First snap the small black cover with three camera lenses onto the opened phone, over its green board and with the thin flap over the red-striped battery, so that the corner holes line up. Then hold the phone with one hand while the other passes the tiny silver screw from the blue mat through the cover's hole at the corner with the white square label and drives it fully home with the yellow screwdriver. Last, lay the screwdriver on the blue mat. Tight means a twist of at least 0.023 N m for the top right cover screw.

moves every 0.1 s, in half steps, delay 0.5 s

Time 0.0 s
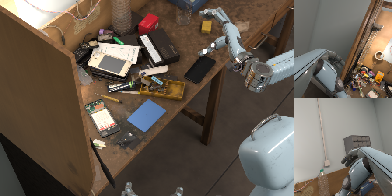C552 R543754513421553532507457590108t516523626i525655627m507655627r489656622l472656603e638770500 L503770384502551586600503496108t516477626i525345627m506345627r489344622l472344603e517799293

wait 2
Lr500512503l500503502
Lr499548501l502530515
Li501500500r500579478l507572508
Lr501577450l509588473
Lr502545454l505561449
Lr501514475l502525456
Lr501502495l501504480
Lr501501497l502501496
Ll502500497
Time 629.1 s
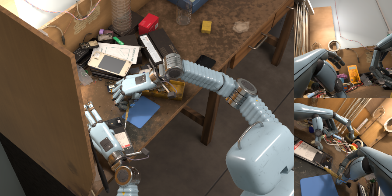C552 R480834502497600503401498489002t519579627i524598627m505596626r489609623l472611606e584824506 L457829481489560580560568458108t514471626i525345628m506345627r491437572l479439562e489858359

R492476494524478516500 L500506500
R492480497522480514500 L500508500
R490482496524480513500
R492482494524478513500
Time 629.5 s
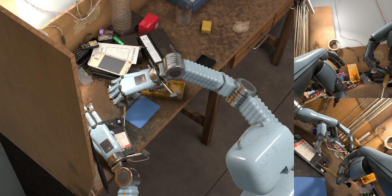C552 R477829502486597518404491473002t519579627i524598627m505596626r489609623l472611606e584824506 L457831481489559580560568458108t514471626i525345628m506345627r491437572l479439562e490860359

R493484496522478514500e503498503
R494486497522478514500 L500506503
R494488497524478513500
R496488496524478513500
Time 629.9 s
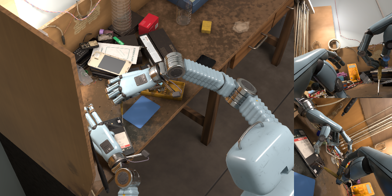C552 R475824501472590533411488456002t519579627i524598627m505596626r489609623l472611606e584824506 L457832480489559580560568458108t515470626i525345628m506345627r491437572l479439562e490860359

R497492494522478514500
R497494494524480516500
R499494493525480515500
R502496493524478513500
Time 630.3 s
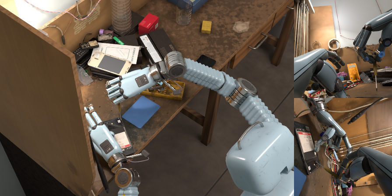C552 R472820501456579542421489439002t519579627i524598627m505596626r489609623l472611606e584824506 L457832480489560579560568458108t515470626i525345628m506345627r491437572l479439562e490860359

R502500493524478513500 L499506501501500501500
R502502493524478513500
R504504490524478513500
R507506490524478513500 L500506503
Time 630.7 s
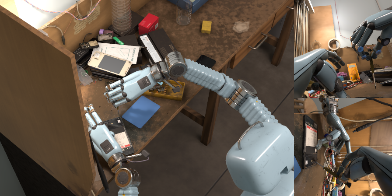C552 R471817500441565547433493426002t519579627i524598627m505596626r489609623l472611606e584826506 L457832480489560579560568457108t515470626i525345628m506345627r491437572l479439562e490860359

R509506489524478513500
R509510489524478513500
R509510489522480514500
R509508489518484510500
